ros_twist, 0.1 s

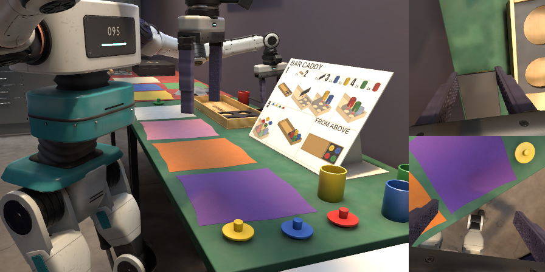R 431 -94 216, 0 0 -100, 0 -100 0, 128. L 407 689 62, 7 6 -100, -75 -66 -9, 61. Base. Camera 722 -770 361, -37 88 -29, 92 39 1

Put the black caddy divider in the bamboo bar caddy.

right_twist: {linear: {x: 0.000, y: 0.000, z: 0.000}, angular: {x: 0.00, y: 0.00, z: 0.00}}
right_gripper: {position: 0.128}
left_twist: {linear: {x: -0.050, y: -0.050, z: 0.099}, angular: {x: 0.00, y: 0.00, z: 0.00}}
left_gripper: {position: 0.051}
cmd_vel: {linear: {x: 0.000, y: 0.000}, angular: {z: 0.00}}
